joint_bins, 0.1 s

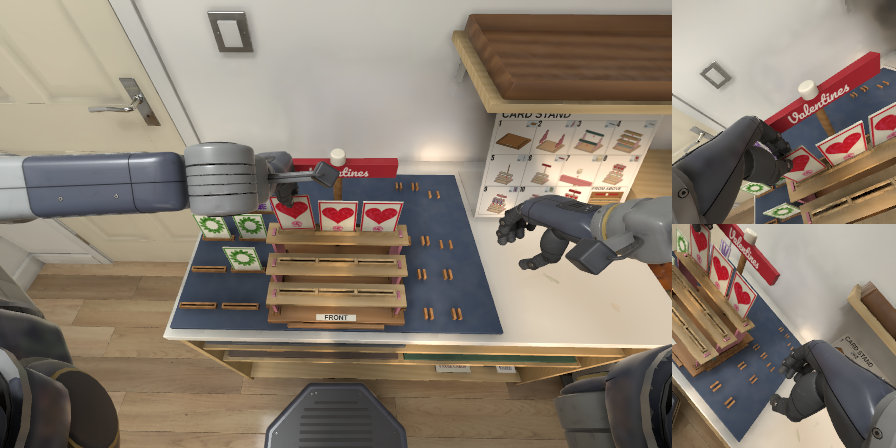R joints 92 56 -58 133 75 -98 8, 340 -292 280, -1 0 -100, 96 29 -1, 32, tips 15 23 124, 21 70 126, 4 70 125, -12 71 122, -27 73 109. L joints 40 97 -89 124 53 -81 91, 448 84 280, 12 -8 -99, -99 -2 -12, 0, tips 14 -41 124, 22 -53 125, 6 -54 125, -10 -42 56, -22 -42 51. Torso joints 631. Base. Head 0 54. Camera 105 -1 682, 58 0 -81, 0 -100 0

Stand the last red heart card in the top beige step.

128 128 128 128 128 128 128 86 128 128 128 128 128 128 128 128 128 128 128 128 128 128 128 126 128 126 128 127 127 129 0 128 128 128 128 128 128 128 128 128 128 128 128 128 128 128 128 128 128 128 128 128
